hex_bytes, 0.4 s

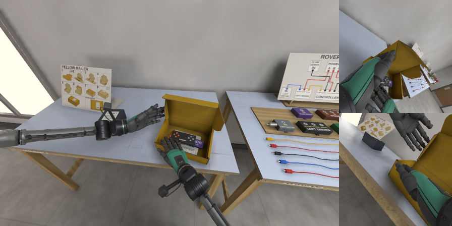R -10 555 311, -23 89 39, -29 -44 85, 29, tips 56 104 74, 27 143 97, 4 153 102, -18 143 100, -40 122 86. L -37 358 363, 96 8 -28, -27 -11 -96, 30, tips 55 -104 75, 27 -143 98, 4 -155 100, -17 -145 97, -40 -123 85. Base. Head 8 35. Camera 1345, -1 64 77, 100 1 0

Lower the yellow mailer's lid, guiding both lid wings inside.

800800800800800800BAB8008008008008008008008008008038057EE7F881B7DD79F8984225F37BE81CB048008008007FC7F17FF804800803800800800800800800800800800800800
